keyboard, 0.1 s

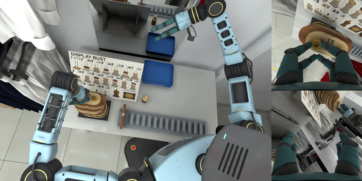R 155 531 467, -77 64 -4, -42 -56 -71, 112, tips 19 -66 131, 19 66 131, -19 66 131, -19 -66 131. L -202 734 209, -1 100 0, 97 1 25, 17, tips 19 16 130, 19 -17 131, -19 -5 126, -19 5 126. Base. Camera 1006, 9 94 34, 100 -9 0

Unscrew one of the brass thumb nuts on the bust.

L> d1 q1 x15
